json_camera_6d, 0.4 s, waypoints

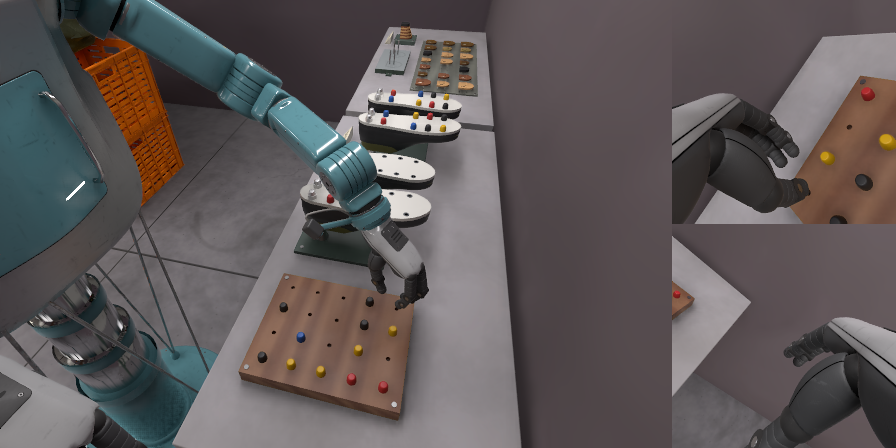R -194 190 308, 1 73 68, 94 22 -26, 96, tips 15 -12 123, 21 106 124, 4 106 125. L 94 115 631, 1 73 68, -82 -39 42, 22, tips 15 -28 124, 24 -65 125, 6 -66 125. Base. Camera 586, -1 -73 -68
{"right": {"position": [-0.194, 0.190, 0.308], "rotation": [0.343, -0.643, 0.685, 0.939, 0.223, -0.260], "gripper": 0.096, "thumb": [0.015, -0.012, 0.123], "index": [0.021, 0.106, 0.124], "middle": [0.004, 0.106, 0.125]}, "left": {"position": [0.094, 0.115, 0.631], "rotation": [-0.575, 0.562, -0.594, -0.818, -0.388, 0.425], "gripper": 0.022, "thumb": [0.015, -0.028, 0.124], "index": [0.024, -0.065, 0.125], "middle": [0.006, -0.066, 0.125]}, "base": [0.000, 0.000, 0.000]}

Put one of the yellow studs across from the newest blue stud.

{"right": {"position": [-0.194, 0.190, 0.308], "rotation": [0.343, -0.644, 0.684, 0.939, 0.223, -0.260], "gripper": 0.096, "thumb": [0.015, -0.012, 0.123], "index": [0.021, 0.106, 0.124], "middle": [0.004, 0.106, 0.125]}, "left": {"position": [0.097, 0.169, 0.639], "rotation": [-0.611, 0.542, -0.577, -0.792, -0.407, 0.455], "gripper": 0.023, "thumb": [0.015, -0.028, 0.125], "index": [0.024, -0.065, 0.125], "middle": [0.006, -0.066, 0.125]}, "base": [0.000, 0.000, 0.000]}
